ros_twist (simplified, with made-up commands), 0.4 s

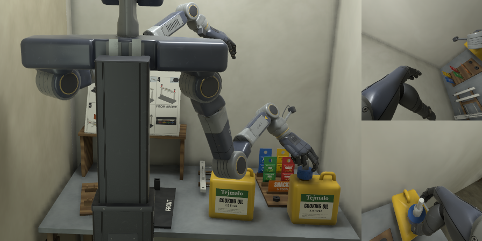R 329 -630 228, 25 -32 -91, -79 -62 0, 68, tips 15 5 124, 24 88 125, 7 88 126, -10 40 66, -22 39 60. L 560 -319 582, 36 -10 -93, -14 98 -16, 96, tips 15 12 123, 21 -106 124, 4 -106 125, -13 -107 122, -28 -104 102. Base. Camera -1291 -114 859, 96 -3 -28, -2 -100 2

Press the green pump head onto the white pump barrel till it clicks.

right_twist: {linear: {x: 0.040, y: 0.049, z: 0.194}, angular: {x: -0.09, y: -0.09, z: 0.28}}
right_gripper: {position: 0.069}
right_thumb: {thumb_x: 0.000, thumb_y: 0.000, thumb_z: 0.000}
right_index: {index_x: 0.000, index_y: 0.000, index_z: 0.000}
right_middle: {middle_x: 0.000, middle_y: 0.000, middle_z: 0.000}
right_ring: {ring_x: 0.000, ring_y: 0.000, ring_z: 0.000}
right_little: {little_x: 0.000, little_y: 0.000, little_z: 0.000}
left_twist: {linear: {x: 0.000, y: 0.000, z: 0.000}, angular: {x: 0.00, y: 0.00, z: 0.00}}
left_gripper: {position: 0.096}
left_thumb: {thumb_x: 0.000, thumb_y: 0.000, thumb_z: 0.000}
left_index: {index_x: 0.000, index_y: 0.000, index_z: 0.000}
left_middle: {middle_x: 0.000, middle_y: 0.000, middle_z: 0.000}
left_ring: {ring_x: 0.000, ring_y: 0.000, ring_z: 0.000}
left_little: {little_x: 0.000, little_y: 0.000, little_z: 0.000}
cmd_vel: {linear: {x: 0.000, y: 0.000}, angular: {z: 0.000}}
